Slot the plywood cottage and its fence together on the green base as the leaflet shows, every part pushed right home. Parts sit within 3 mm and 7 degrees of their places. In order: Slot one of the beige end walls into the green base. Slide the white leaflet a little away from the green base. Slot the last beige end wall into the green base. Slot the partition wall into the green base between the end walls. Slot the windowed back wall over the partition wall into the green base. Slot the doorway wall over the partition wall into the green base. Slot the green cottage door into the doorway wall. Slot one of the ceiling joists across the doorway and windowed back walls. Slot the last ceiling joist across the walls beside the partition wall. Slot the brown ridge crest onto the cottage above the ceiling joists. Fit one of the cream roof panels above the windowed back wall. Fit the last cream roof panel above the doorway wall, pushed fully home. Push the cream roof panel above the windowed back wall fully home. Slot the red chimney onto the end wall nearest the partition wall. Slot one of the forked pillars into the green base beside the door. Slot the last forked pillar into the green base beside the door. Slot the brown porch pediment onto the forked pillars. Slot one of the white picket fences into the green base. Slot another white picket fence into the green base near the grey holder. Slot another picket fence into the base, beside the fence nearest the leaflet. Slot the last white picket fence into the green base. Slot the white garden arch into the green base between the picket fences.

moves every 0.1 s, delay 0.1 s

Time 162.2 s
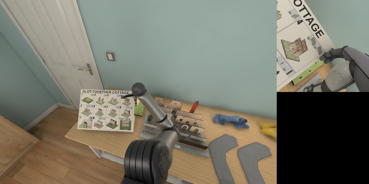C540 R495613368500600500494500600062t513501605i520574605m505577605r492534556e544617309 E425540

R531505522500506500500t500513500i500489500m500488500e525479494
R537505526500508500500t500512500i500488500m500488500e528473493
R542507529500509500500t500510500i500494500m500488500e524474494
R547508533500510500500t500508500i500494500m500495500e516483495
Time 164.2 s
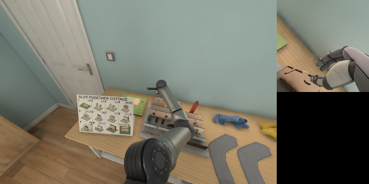C540 R541630401500600500528500596018t513524605i520555605m505555605r492534556e555604307 E425540

R509512492e507500490
R506518495t500505500i500496500m500495500e508496492
R502519497t500506500e507494495
R500515499i500495500m500494500e505494498
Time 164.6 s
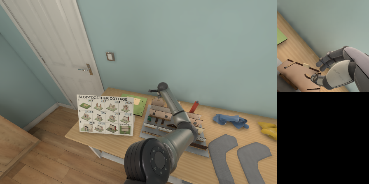C540 R544635399500600500529500596015t513526605i520553605m505553606r492534556e557604305 E425540

R499509499t500505500i500495500m500494500
Rt500505500i500495500m500494500
Rt500505500i500495500m500494500
Rt500506500i500495500m500495500
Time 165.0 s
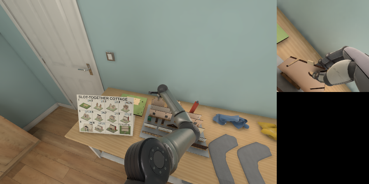C540 R545638399500600500529500596003t513531605i520547605m505546606r492534556e559603304 E425540

Rt500502499m500498499
Rt500508497i499498499m499496498r500500499
Rt501514494i499496497m499494496r500500497
Rt502517493i498495497m499493496
